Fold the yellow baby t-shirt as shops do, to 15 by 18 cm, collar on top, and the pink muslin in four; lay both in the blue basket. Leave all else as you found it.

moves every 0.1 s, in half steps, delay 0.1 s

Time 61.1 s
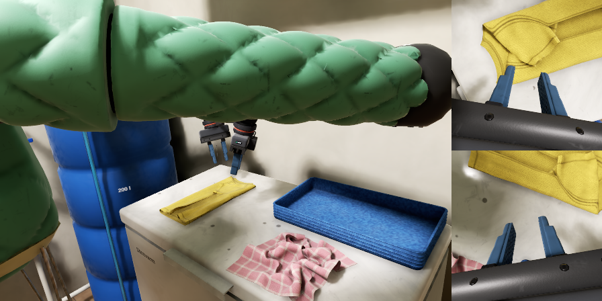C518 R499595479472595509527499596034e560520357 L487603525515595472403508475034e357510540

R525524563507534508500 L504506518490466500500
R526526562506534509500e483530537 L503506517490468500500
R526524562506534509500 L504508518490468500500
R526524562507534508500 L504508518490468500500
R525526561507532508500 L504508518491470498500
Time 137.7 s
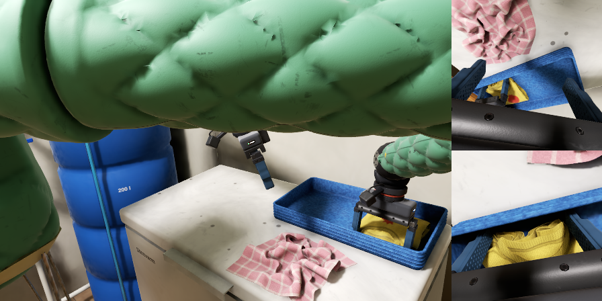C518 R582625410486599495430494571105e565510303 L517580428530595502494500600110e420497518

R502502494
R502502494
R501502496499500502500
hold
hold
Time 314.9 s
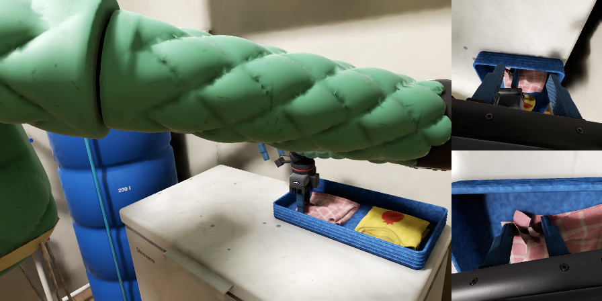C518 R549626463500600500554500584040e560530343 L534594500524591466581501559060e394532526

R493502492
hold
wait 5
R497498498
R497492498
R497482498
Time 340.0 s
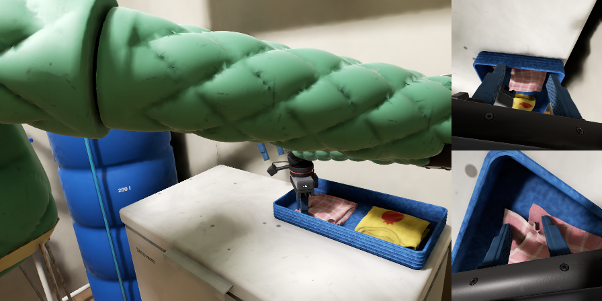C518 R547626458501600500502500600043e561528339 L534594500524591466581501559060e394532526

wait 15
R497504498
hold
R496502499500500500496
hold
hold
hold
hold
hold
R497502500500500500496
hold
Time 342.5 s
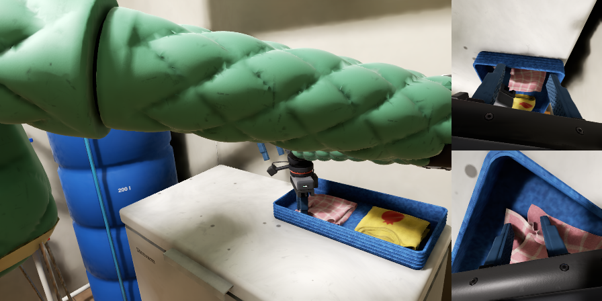C518 R547626458501600500502500600039e561528339 L534594500524591466581501559060e394532526

hold
hold
R497504500500500500496
R497502500
R497502500498500499497
hold
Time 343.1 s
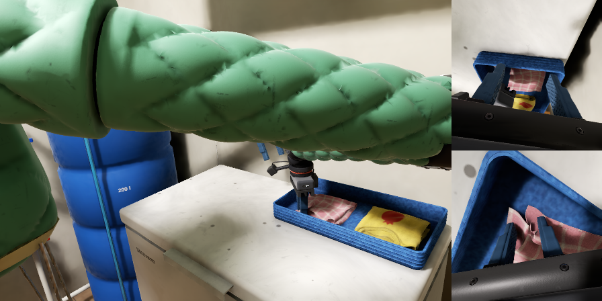C518 R547626459501600500502500600031e561528339 L534594500524591466581501559060e394532526

R497502500500500500497
hold
R497502500500500500497
hold
hold
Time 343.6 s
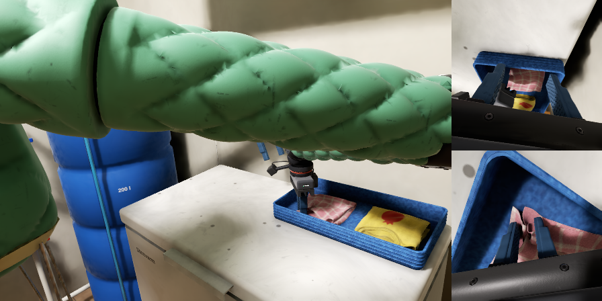C518 R547626459501600500501500600023e561528340 L534594500524591466581501559060e394532526

hold
R496502502500500500497
hold
R497502500500500500497
hold
R496502499500500500497
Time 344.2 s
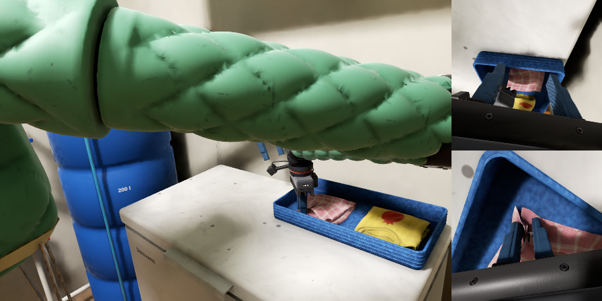C518 R547626459501600500501500600017e561528340 L534594500524591466581501559060e394532526

hold
R497502500
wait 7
R496500499
R496494499500500500503
R497486500
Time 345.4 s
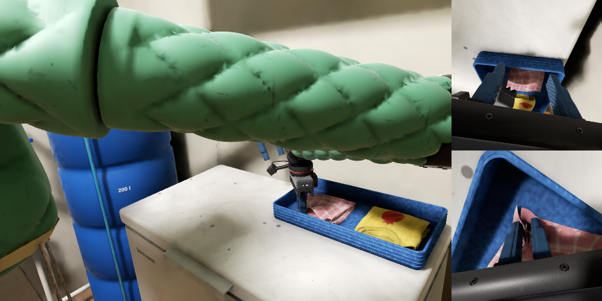C518 R547626460501600500501500600014e561528340 L534594500524591466581501559060e394532526

R497478500
R496468499
R496462499500500500513
R500462500500502500500
R506466499500506500521
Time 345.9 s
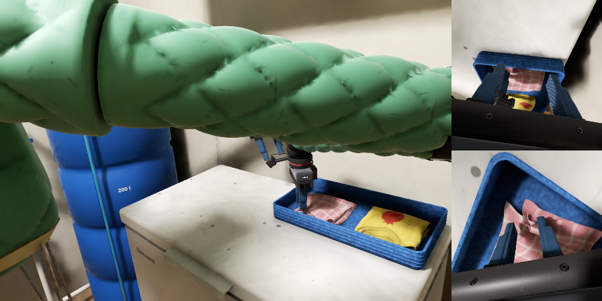C518 R547619460501600500502500600030e562526339 L534594500524591466581501559060e393532526

R510466500499510502500
R510464500499514502520
R510464500500514500500
R510466500500514500520
R509466502500514500500
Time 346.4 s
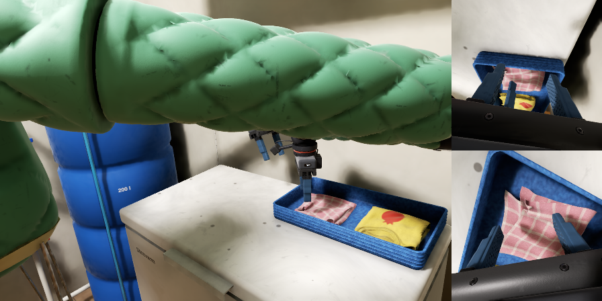C518 R550610460500600500513500599081e563522337 L534594500524591465581501559060e394532526

R507466500500514500514
R507470500500512500500
R507474500500508500505
R504482501500506500500
R501488498500504500500
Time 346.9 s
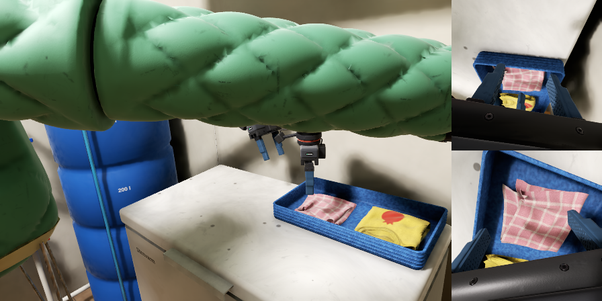C518 R553603460500600500523500597110e564519336 L534594500524591466581501559060e394532526

hold
hold
hold
R498494499498498499500 L493494500
R499488494498496499500 L491490498500502500504
R501482488500492500500 L484486498
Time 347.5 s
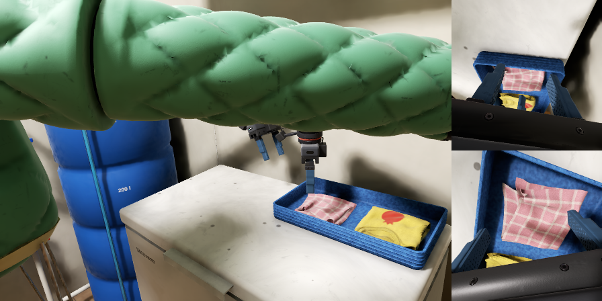C518 R554602460500600500524500597110e564519336 L534594500524591466581501559060e393532526

R506476482501486498500 L476480495502502501510
R508468476500482497500 L469474495504504501500
R509462472500480497500 L463470493504506501506
R511458468500476497500 L460468493503506502500
R513458470501474498500 L459466495502506501506
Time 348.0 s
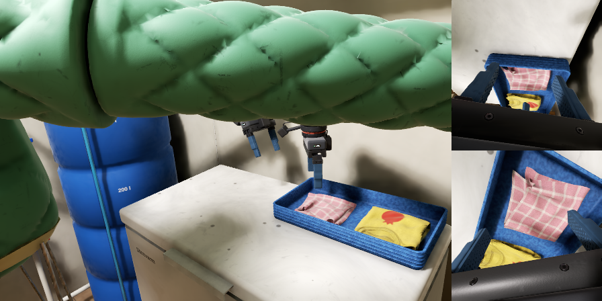C518 R556596454501600500510500599110e565515330 L527589499522592467583500556076e388529529

R514456468501474498500e503480482 L458466493502506501500
R512456467500474497500e503476482 L459466492503506502506
R512456467500474497500 L459466492503506502500
R512458467498476499500 L457466491503506502506
R514456468500476497500 L458466493503506502500
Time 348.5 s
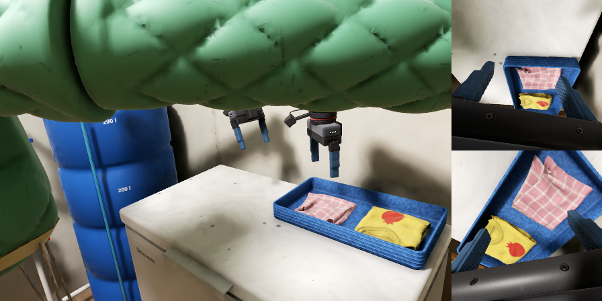C518 R560585446503600501485499599110e566508320 L517580497519593468586500551088e380524533

R511454468500474497500 L458464493503506502506
R512456467500474497500 L458466493503506502500e487480508
R511456468500474497500 L459466492503506502506
R511458468498476499500 L460466493502506501500
R511460471498478499500 L462470494502504501503
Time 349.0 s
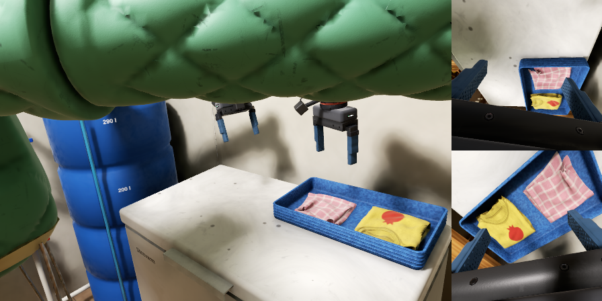C518 R565573437505600502462500592110e566502309 L506572495516594471589500546106e373517536

R511466476501482498500 L468474493502504501500
R506474482501486498500 L474478495502504501500
R502482487498490499500 L482484497
R500488493498494499500 L488490499
hold
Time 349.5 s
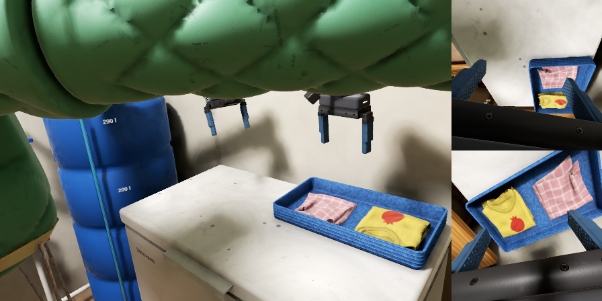C518 R568566431506600503447500585110e566499302 L499566493514595472590499543109e367514538

hold
R496496499500500500500
hold
hold
hold
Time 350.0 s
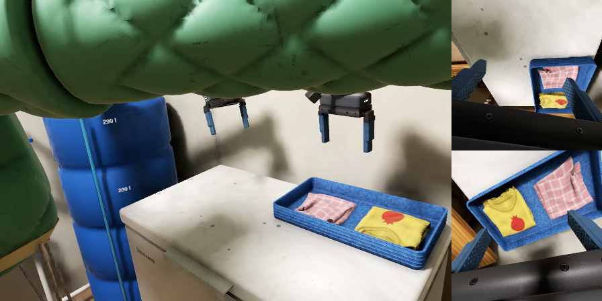C518 R568565430506600503446501584110e566499302 L498565493514595472590500543109e367514538

hold
R497496500
hold
hold
hold
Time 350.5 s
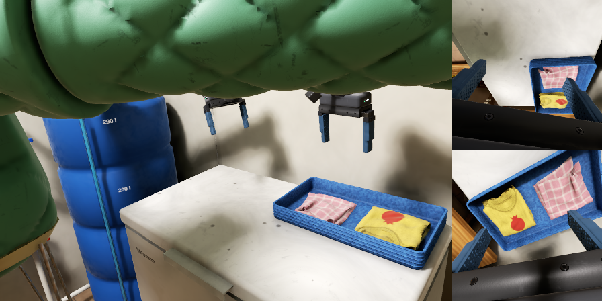C518 R568565430506600503446501584110e566499302 L498565493514595472590500543109e367514538

done
